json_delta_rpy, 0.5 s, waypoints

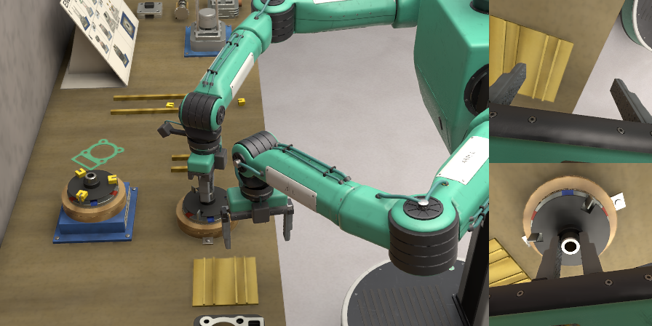R 651 97 74, 0 1 -100, -29 -96 -1, 23. L 556 263 84, 0 0 -100, -99 -10 0, 110. Camera 656 1341 1082, -6 -80 -60, -100 8 -1

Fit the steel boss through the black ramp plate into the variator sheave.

{"right": {"position": {"x": -1.1, "y": -0.9, "z": 0.0}, "rotation": {"roll": -0.1, "pitch": 0.1, "yaw": 0.0}, "grip": 0.35}, "left": {"position": {"x": 0.0, "y": -0.1, "z": 0.0}}}
